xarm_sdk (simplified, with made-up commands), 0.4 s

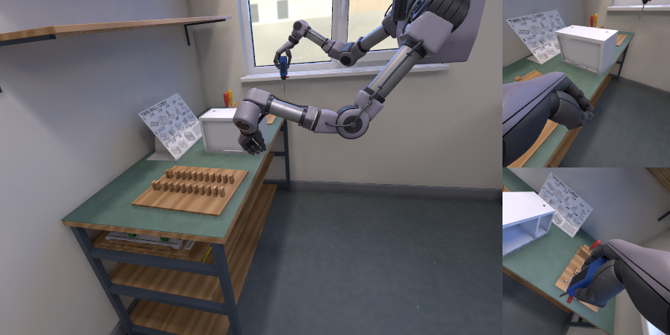R 612 -532 1157, 2 2 -100, 100 9 2, 36, tips 15 22 124, 23 73 125, 5 74 124, -13 73 122, -33 69 109. L 554 220 982, -37 -33 -87, -77 63 9, 0, tips 15 -41 124, 21 -51 126, 5 -50 125, -11 -51 122, -29 -52 110. Base. Camera 265 1150 1417, 31 -83 -47, -95 -29 -11
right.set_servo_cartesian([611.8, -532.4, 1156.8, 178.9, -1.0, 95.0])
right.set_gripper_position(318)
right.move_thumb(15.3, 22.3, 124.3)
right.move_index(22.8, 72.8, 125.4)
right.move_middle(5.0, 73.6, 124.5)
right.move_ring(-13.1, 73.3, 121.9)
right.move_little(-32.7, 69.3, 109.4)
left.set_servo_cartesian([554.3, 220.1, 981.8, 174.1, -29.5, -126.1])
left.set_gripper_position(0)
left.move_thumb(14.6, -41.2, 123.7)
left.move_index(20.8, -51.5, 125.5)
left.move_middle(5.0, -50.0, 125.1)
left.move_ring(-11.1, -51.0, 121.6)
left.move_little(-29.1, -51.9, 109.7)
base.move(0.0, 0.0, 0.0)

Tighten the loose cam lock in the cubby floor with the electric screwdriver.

right.set_servo_cartesian([624.9, -479.7, 1165.3, 178.8, -0.8, 97.5])
right.set_gripper_position(186)
right.move_thumb(19.4, 61.4, 108.9)
right.move_index(20.8, 49.2, 118.4)
right.move_middle(5.0, 64.1, 121.6)
right.move_ring(-12.6, 66.5, 120.5)
right.move_little(-33.1, 70.0, 109.4)
left.set_servo_cartesian([554.7, 219.8, 982.0, 174.1, -29.5, -126.1])
left.move_thumb(15.5, -44.4, 123.2)
left.move_index(20.7, -48.3, 124.6)
left.move_middle(5.0, -48.7, 124.2)
left.move_ring(-11.6, -51.6, 121.6)
left.move_little(-29.3, -52.3, 109.7)
